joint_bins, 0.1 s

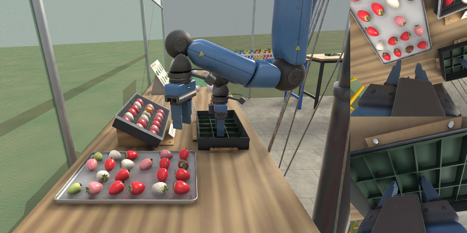R joints -51 4 83 0 -87 21, 317 77 24, 0 0 -100, 50 -87 0, 64. L joints 37 -9 124 0 -114 -37, 304 387 169, 0 0 -100, 0 -100 0, 39. Torso joints 845. Base. Camera -52 935 421, 54 -77 -34, -83 -55 -5

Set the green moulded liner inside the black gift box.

128 128 128 128 128 128 191 128 128 128 128 128 128 107 128 128 128 128
